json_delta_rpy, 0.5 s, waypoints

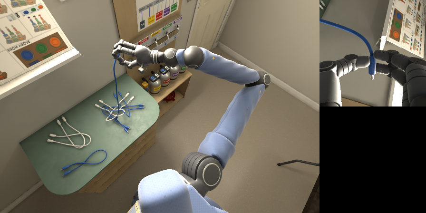R 690 -289 1397, 79 59 -18, 9 18 98, 7, tips 0 -17 157, 15 10 160, -15 15 159. Base. Camera 155 -29 1950, 32 -36 -88, -69 -72 5

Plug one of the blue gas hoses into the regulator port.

{"arm": {"position": {"x": -7.5, "y": -10.2, "z": 58.7}, "rotation": {"roll": 4.1, "pitch": 3.1, "yaw": -0.8}, "grip": 0.00, "thumb": {"thumb_x": 0.0, "thumb_y": 14.8, "thumb_z": -9.3}, "index": {"index_x": 0.0, "index_y": -13.4, "index_z": -7.8}, "middle": {"middle_x": 0.0, "middle_y": -13.9, "middle_z": -7.2}}}
